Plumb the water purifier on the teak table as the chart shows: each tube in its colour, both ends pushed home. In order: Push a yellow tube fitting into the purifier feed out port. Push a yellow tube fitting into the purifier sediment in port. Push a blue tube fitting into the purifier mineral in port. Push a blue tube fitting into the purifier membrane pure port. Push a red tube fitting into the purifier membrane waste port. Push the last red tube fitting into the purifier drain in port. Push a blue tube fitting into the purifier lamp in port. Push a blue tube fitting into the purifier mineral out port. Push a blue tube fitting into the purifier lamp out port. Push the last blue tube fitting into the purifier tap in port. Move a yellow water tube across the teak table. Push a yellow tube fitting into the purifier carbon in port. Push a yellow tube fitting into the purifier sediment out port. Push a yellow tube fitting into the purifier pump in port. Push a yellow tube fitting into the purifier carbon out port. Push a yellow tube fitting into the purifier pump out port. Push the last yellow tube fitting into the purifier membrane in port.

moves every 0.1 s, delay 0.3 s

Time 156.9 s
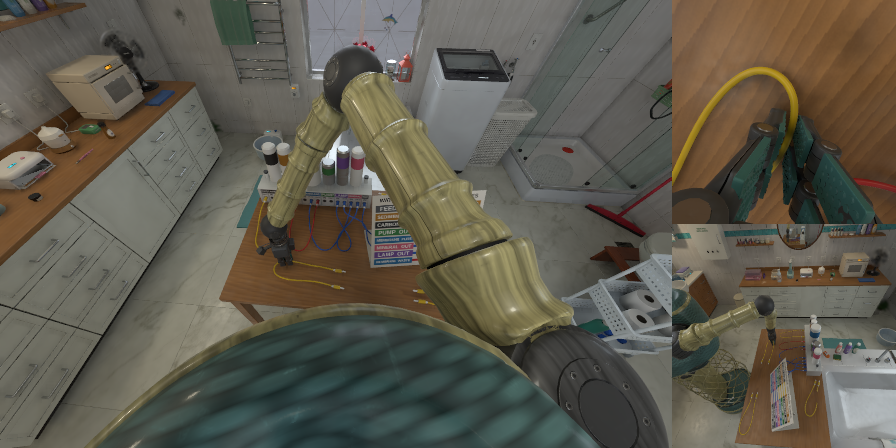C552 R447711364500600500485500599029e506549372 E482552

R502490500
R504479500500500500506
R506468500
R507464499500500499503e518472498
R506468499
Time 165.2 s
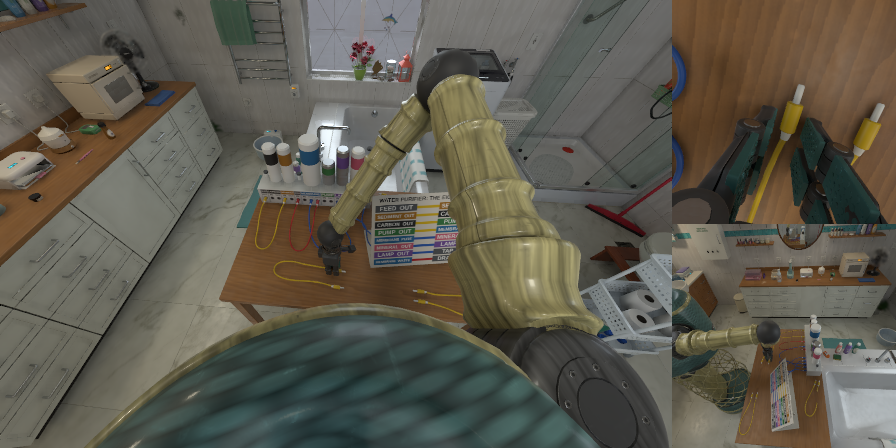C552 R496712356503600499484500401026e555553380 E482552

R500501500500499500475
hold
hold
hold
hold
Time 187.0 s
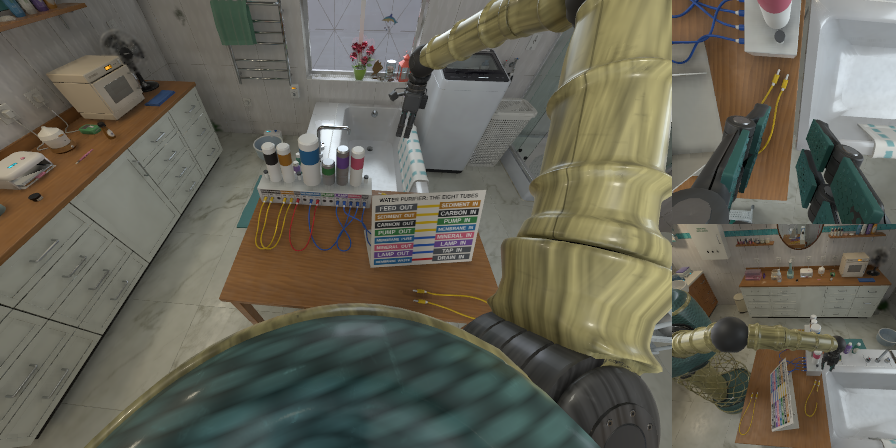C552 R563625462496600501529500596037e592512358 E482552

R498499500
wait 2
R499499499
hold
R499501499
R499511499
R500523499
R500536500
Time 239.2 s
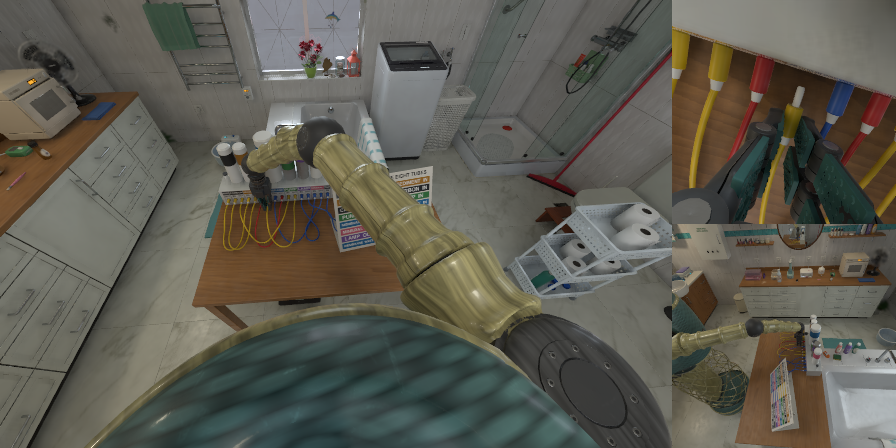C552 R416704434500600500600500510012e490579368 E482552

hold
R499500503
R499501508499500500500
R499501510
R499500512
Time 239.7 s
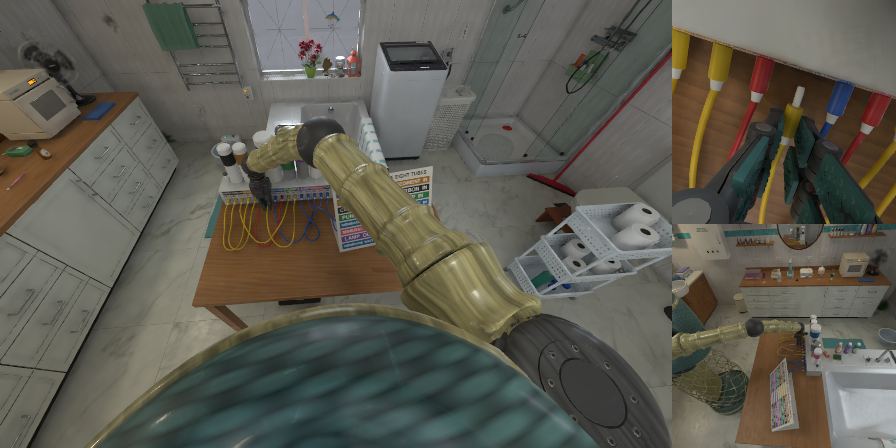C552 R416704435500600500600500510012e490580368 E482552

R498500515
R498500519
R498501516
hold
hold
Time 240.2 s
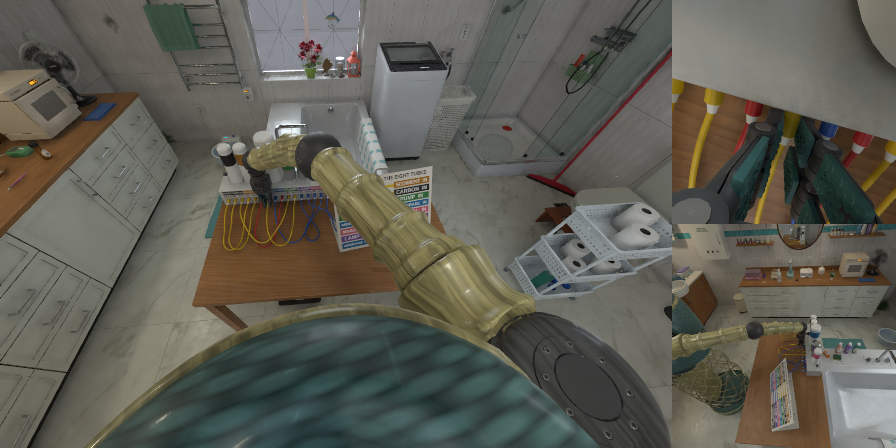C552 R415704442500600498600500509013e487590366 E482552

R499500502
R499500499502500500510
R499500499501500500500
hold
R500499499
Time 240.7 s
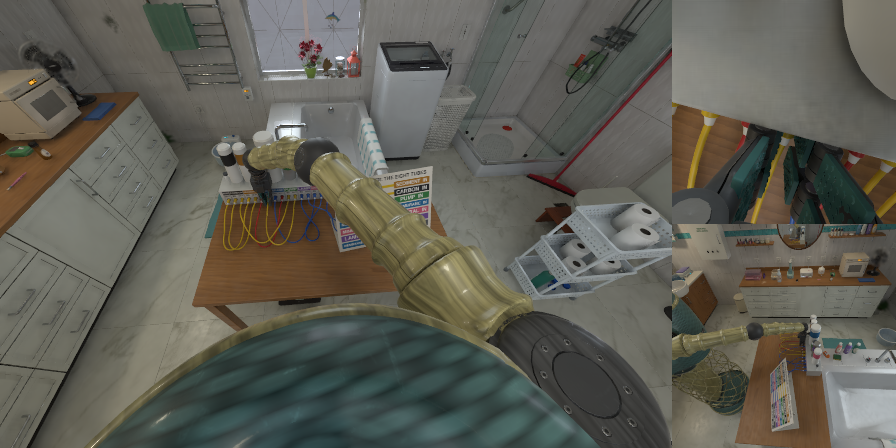C552 R415704442500600499600500509013e487589365 E482552

R500497499
R501488499e507486504
R501477497
R501468491
R501465482500500500508
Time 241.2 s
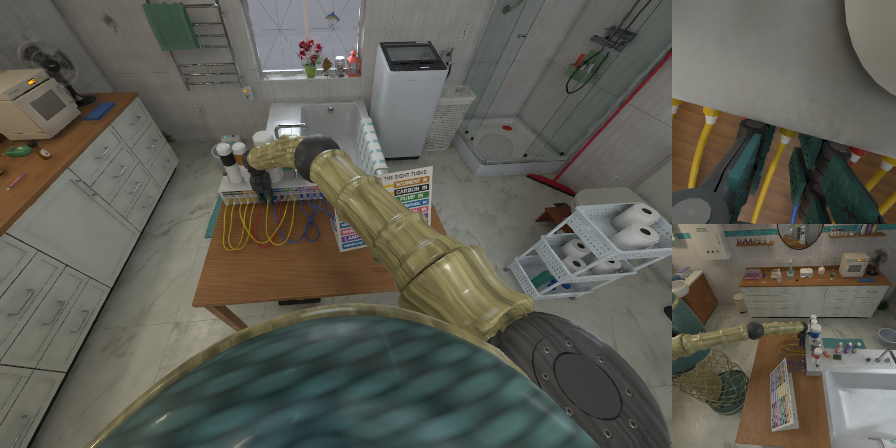C552 R415703441500600499600500509022e489587366 E482552

R503470469
R505477457499500500515e513445501
R507481450
R507482449499500500506
R506482449
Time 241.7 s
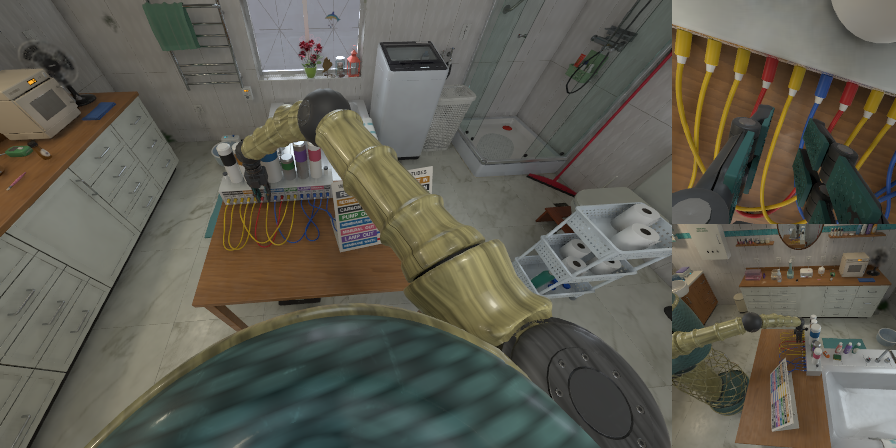C552 R416687428500600500600500509038e494559369 E482552

R505483449499500500507e501458488
R505483448e501460487
R506484448499499499506e497462484
R506484450e495464482
R505485453499500499503e495468482
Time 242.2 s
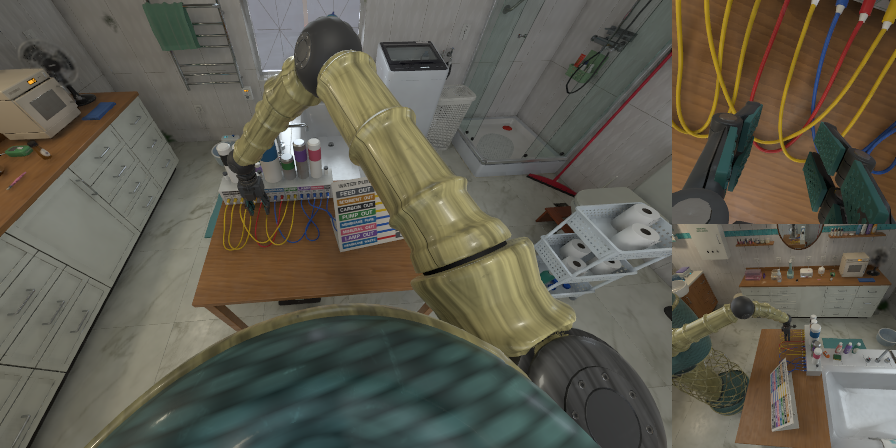C552 R420677401499600501600501509051e495533362 E482552

R504488463
R503492474
R502496487
hold
hold
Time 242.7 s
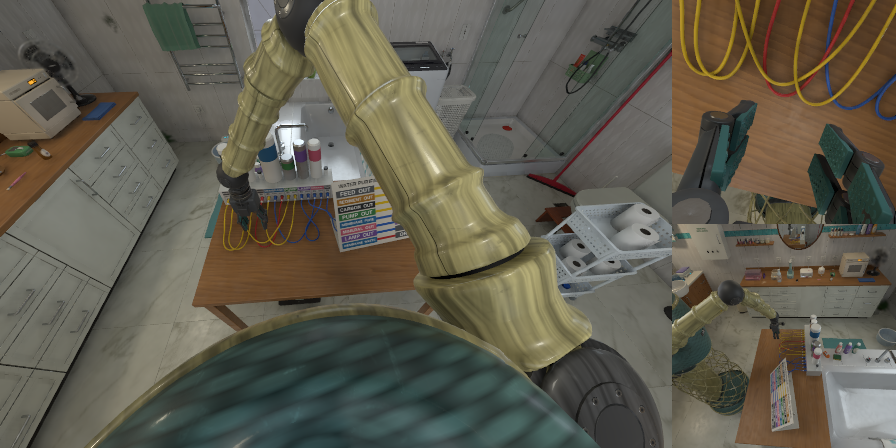C552 R423670379500600501600500510060e492517353 E482552

hold
hold
hold
hold
hold
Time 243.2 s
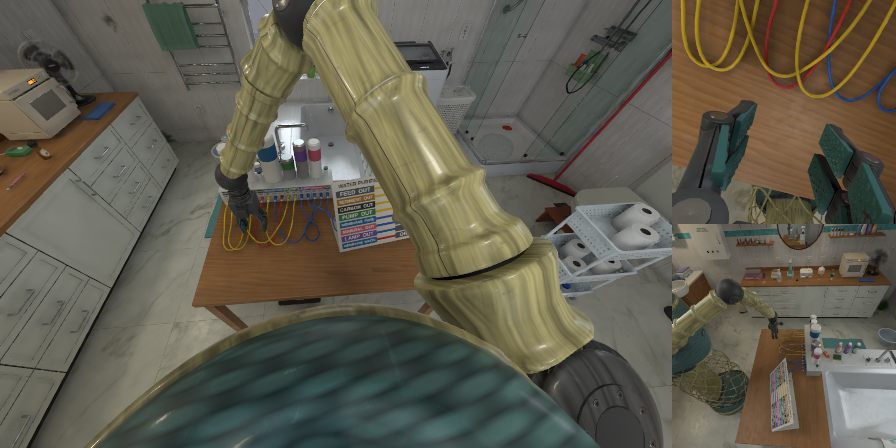C552 R423670378500600500600500510060e492517353 E482552

hold
hold
hold
hold
hold
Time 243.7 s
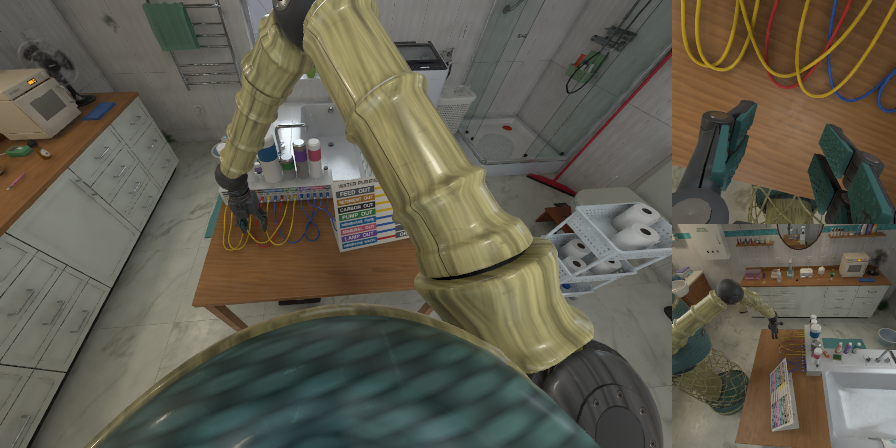C552 R423670378500600500600500510060e492517353 E482552

done
